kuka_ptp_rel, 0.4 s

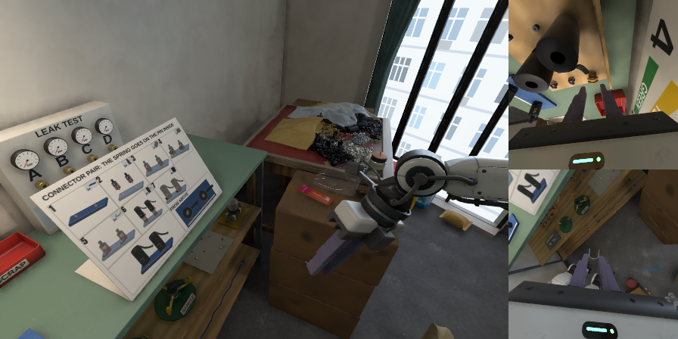R joints 106 71 -116 119 -75 57 -143, 404 -217 118, 9 43 -90, 8 -90 -42, 24. L joints 43 67 -31 43 101 -81 99, 488 604 66, 38 -38 -85, 71 71 0, 35. Torso joints 386. Base. Camera 156 -20 553, 80 -19 -56, -23 -97 0

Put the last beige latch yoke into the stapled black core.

R: PTP_REL {A1 0.01, A2 -0.06, A3 0.01, A4 -0.02, A5 0.00, A6 0.01, A7 0.04}
R: GRIP(18.2)
L: PTP_REL {A1 0.55, A2 -0.57, A3 -0.17, A4 -1.15, A5 -0.36, A6 -0.23, A7 -0.88}
